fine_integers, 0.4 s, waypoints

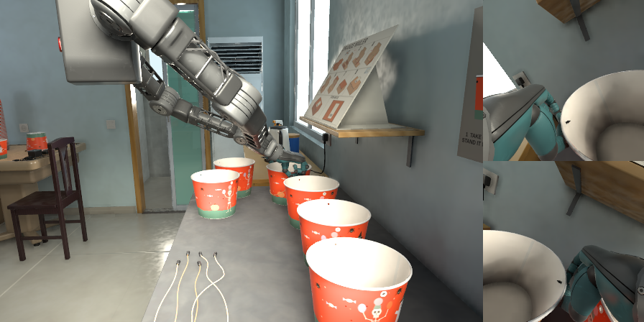R 641 44 120, 32 6 -94, 90 -33 29, 0, tips 16 40 104, 19 57 107, 7 45 63, -10 43 56. L 677 230 121, 30 -16 -94, -95 0 -30, 0, tips 15 -39 105, 19 -55 108, 7 -45 63, -10 -43 56. Base. Camera -37 -962 453, 39 89 -21, 91 -41 -2
64143,4379,11987,24050,17295,4516,0,1583,4044,10447,1862,5676,10719,657,4473,6278,-1011,4302,5602,67743,22993,12086,-20957,21471,-5022,0,1476,-3898,10465,1883,-5503,10757,651,-4488,6272,-1017,-4329,5593,0,0,0

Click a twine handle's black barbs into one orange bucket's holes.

63998,4008,12004,24025,17332,4497,261,1546,3444,10409,1754,6235,10680,656,4477,6273,-1007,4268,5684,67712,23327,12040,-20916,21510,-5025,335,1434,-3289,10479,1761,-6063,10788,649,-4491,6267,-1016,-4337,5595,2,4,-1
